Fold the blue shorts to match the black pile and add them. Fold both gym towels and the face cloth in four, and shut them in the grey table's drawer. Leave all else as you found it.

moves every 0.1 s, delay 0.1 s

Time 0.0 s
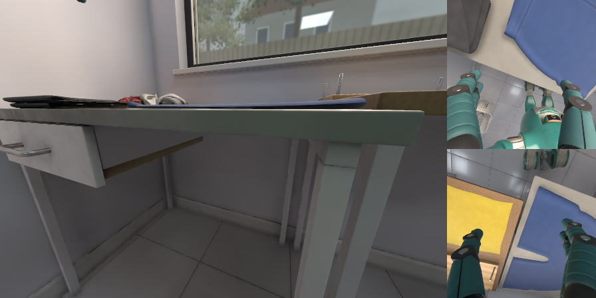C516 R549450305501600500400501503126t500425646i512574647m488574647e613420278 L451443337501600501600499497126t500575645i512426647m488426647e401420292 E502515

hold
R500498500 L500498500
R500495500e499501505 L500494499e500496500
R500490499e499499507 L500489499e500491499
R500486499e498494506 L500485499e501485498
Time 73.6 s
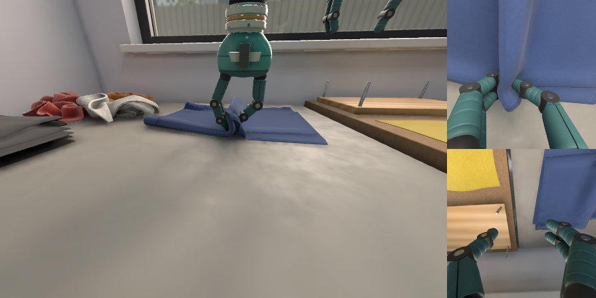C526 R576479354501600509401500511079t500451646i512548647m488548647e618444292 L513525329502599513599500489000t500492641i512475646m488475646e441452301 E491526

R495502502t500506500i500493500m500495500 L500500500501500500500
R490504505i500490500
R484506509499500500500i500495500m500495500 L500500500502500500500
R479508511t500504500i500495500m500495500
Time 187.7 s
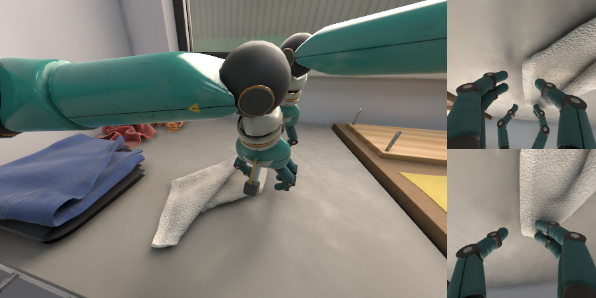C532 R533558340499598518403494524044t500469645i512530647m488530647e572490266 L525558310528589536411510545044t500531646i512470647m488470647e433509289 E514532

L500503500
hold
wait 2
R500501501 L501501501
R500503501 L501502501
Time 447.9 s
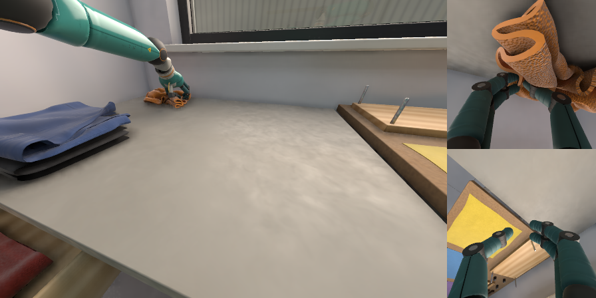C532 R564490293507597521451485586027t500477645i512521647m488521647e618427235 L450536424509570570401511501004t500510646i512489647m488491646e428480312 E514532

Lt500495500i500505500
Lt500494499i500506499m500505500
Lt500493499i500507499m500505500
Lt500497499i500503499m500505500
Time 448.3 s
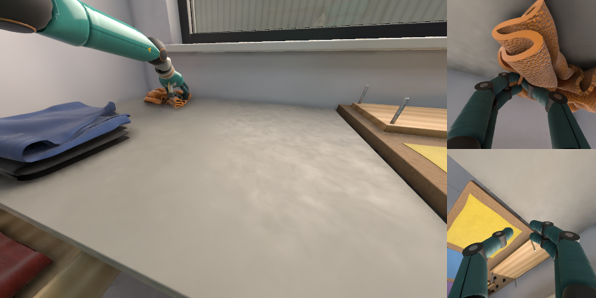C532 R564490293507597521451485586027t500477645i512521647m488521647e618427235 L450536424509570570401511501000t500508647i512490648m488495647e428480312 E514532

Lt500491496i500508497m500504498
Lt500479488i500519491m500513492
Lt500469480i500527486m500521487
Lt500468478i500529484m500522487
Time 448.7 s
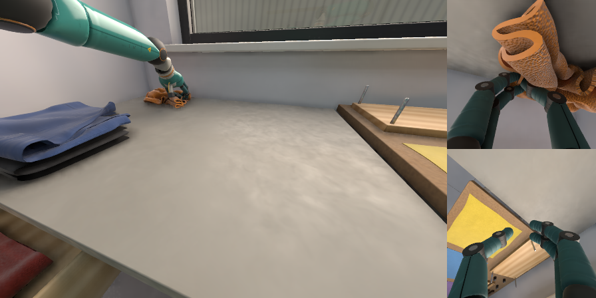C532 R564490293507597521451485586027t500477645i512521647m488521647e618427235 L450536424509570570401511501000t500505646i512491648m488499645e428480312 E514532

L500501500
hold
hold
L500498499
L500494498
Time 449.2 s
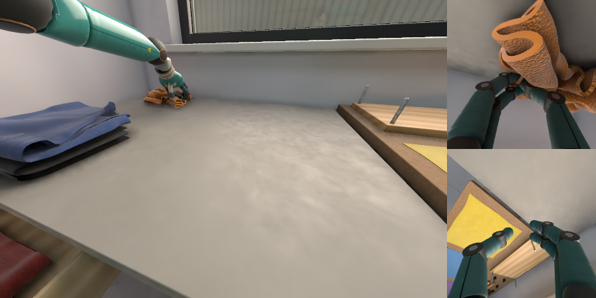C532 R564490293507597521451485586027t500477645i512521647m488521647e618427235 L450536424509570570401511501000t500503645i512491648m488502644e428480312 E514532

L499489497
L498484495
L498480493
L497479492
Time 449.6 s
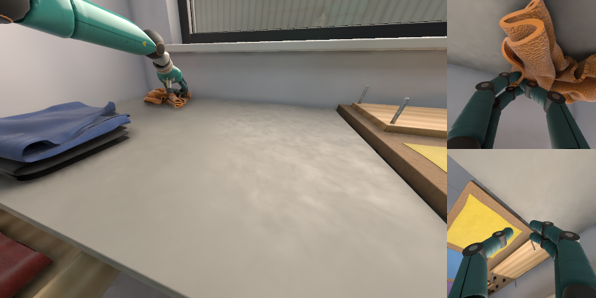C532 R564490293507597521451485586027t500477645i512521647m488521647e618427235 L449531423509570570401511501000t500503645i512491648m488502644e422477311 E514532

L498479490498500502500
L498479489496500503500
L500479488495500504500
L500480487494501504500
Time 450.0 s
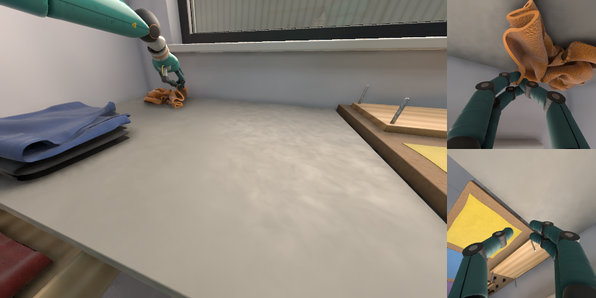C532 R564490293507597521451485586027t500477645i512521647m488521647e619427235 L448522418506573568400508501000t500503645i512491648m488502644e414471310 E514532

L500483487493501504500
L500486489494500504500
L501490492495500504500
L500493494496500503500
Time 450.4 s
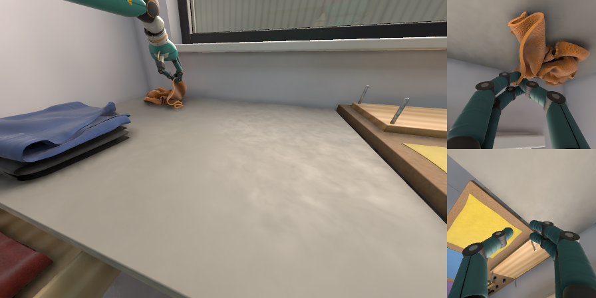C532 R564490293507597521451485586027t500477645i512521647m488521647e619427235 L448515413502579561400502501000t500503645i512491648m488502644e412465310 E514532

hold
L500499499499500501500
hold
hold
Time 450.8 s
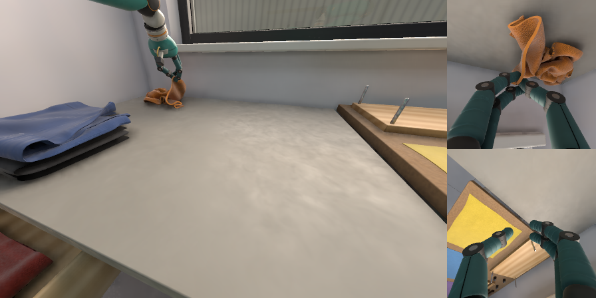C532 R564490293507597521451485586027t500477645i512521647m488521647e619427235 L448514412500581559400500501000t500503645i512491648m488502644e413464311 E514532

hold
L501495499
L502490498499501500500
L503484496498501500500
L504479494497501500500
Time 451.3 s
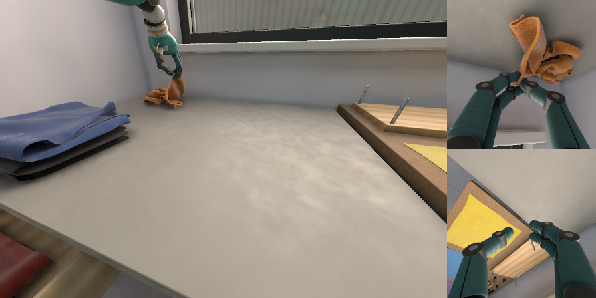C532 R564490293507597521451485586027t500477645i512521647m488521647e618427235 L449511411501581558400499502000t500503645i512491648m488502644e413463311 E514532

L507474492497502500500
L509471491497502500500
L510470490496503500500
L511471489496503500500
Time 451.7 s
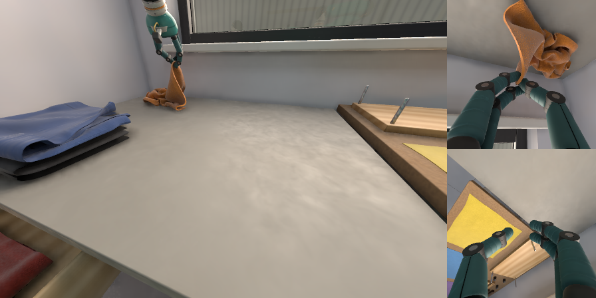C532 R564490293507597521451485586027t500477645i512521647m488521647e619427235 L452500407502584555400500504000t500503645i512492648m488502644e413457311 E514532

L512473487496503500500
L514473486496504500500
L516475485496505500500
L517477484496505500500
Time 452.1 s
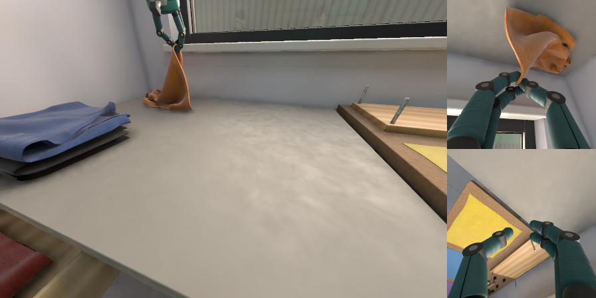C532 R564490293507597521451485586027t500477645i512521647m488521647e619427235 L457488402505587549400500510000t500503645i512492648m488502644e415451310 E514532

L519478483496505500500
L521480483496506500500
L522482482496506499500
L522483482496507499500
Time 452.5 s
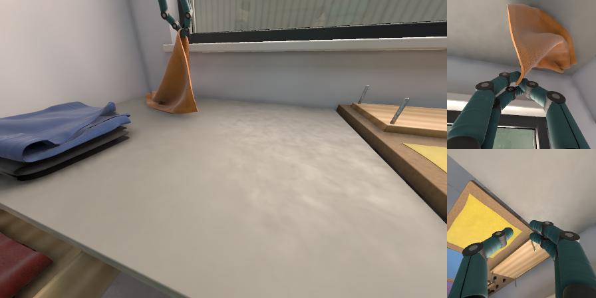C532 R564490293507597521451485586027t500477645i512521647m488521647e618427235 L466479394509589544402501518000t500503645i512492648m488502644e417447310 E514532

L522485481497507500500
L522486481497507500500
L522488479497508500500
L521490477496509501500
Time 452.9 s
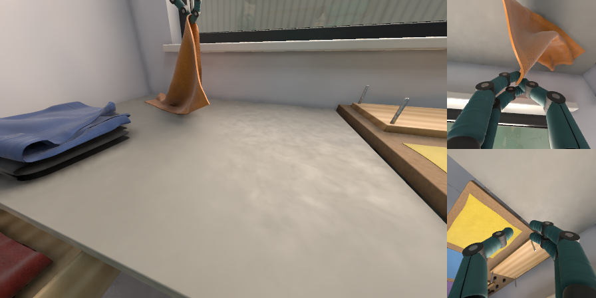C532 R564490293507597521451485586027t500477645i512521647m488521647e618427235 L476472386514591538404502528000t500503645i512492648m488502644e419443310 E514532

L519493475496509502500
L518495473496510502500
L514497471496511502500e497494498
L511497469496511502500
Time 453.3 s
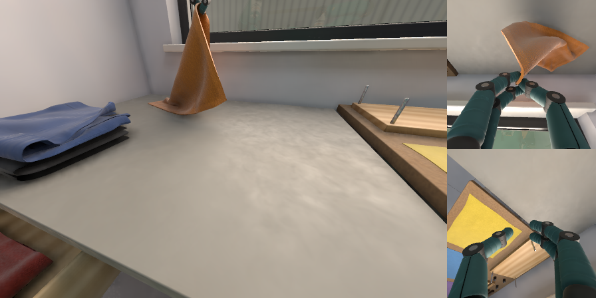C532 R564490293507598521451485586027t500477645i512521647m488521647e618427235 L484470374516594531409502542000t500503645i512492648m488502644e421441310 E514532

L508498468496511503500
L507499469496511503500
L505499472497510502500
L503499476497508502500
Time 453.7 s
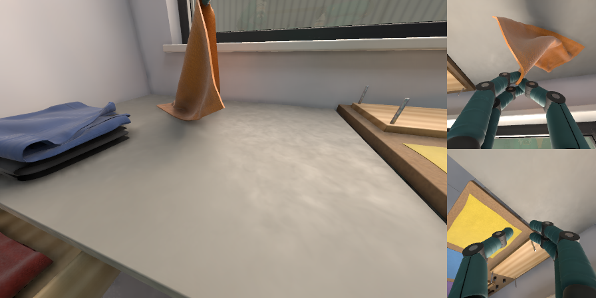C532 R564490293507598521451485586027t500477645i512521647m488521647e619427235 L487469361517596524417500556000t500503645i512492648m488502644e418440309 E514532

L502500482498506502500
L502500487499505501500
L501500493499503501500
hold
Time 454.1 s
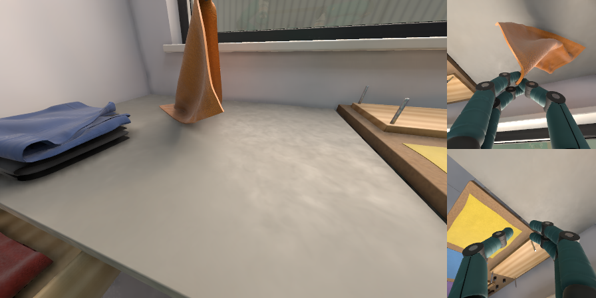C532 R564490293507597521451485586027t500477645i512521647m488521647e618427235 L488469353517596521422500563000t500503645i512492648m488502644e416439309 E514532

hold
hold
hold
hold
